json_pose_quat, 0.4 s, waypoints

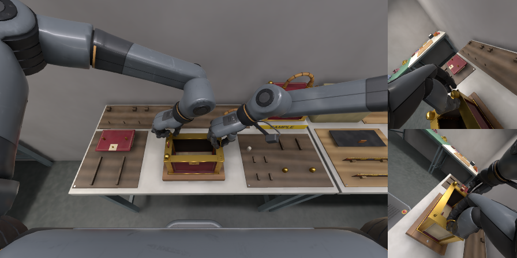R 394 -88 926, 1 1 -100, 0 100 1, 0, tips 16 37 123, 24 55 125, 6 52 123, -14 42 57. L 438 88 930, 0 0 -100, -10 -100 0, 24, tips 16 -26 123, 25 -67 125, 6 -67 125, -13 -40 67. Base. Head 0 55. Camera 122 1 1404, 57 0 -82, 0 -100 0
{"right": {"position": [0.394, -0.088, 0.926], "rotation": [0.003, 0.002, 1.000, 0.003], "gripper": 0.000, "thumb": [0.016, 0.037, 0.123], "index": [0.024, 0.055, 0.125], "middle": [0.006, 0.052, 0.123], "ring": [-0.014, 0.042, 0.057]}, "left": {"position": [0.438, 0.088, 0.930], "rotation": [0.002, 0.999, -0.048, 0.002], "gripper": 0.024, "thumb": [0.016, -0.026, 0.123], "index": [0.025, -0.067, 0.125], "middle": [0.006, -0.067, 0.125], "ring": [-0.013, -0.040, 0.067]}, "base": [0.000, 0.000, 0.000], "head": [-0.001, 0.960]}

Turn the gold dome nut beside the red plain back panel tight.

{"right": {"position": [0.393, -0.089, 0.922], "rotation": [0.002, 0.000, 1.000, 0.001], "thumb": [0.024, 0.074, 0.103], "index": [0.022, 0.028, 0.110], "middle": [0.006, 0.036, 0.113], "ring": [-0.013, 0.042, 0.057]}, "left": {"position": [0.439, 0.087, 0.928], "rotation": [0.002, 0.999, -0.053, -0.002], "gripper": 0.014, "thumb": [0.016, -0.030, 0.123], "index": [0.025, -0.061, 0.125], "middle": [0.006, -0.061, 0.125], "ring": [-0.013, -0.041, 0.067]}, "head": [0.001, 0.960]}
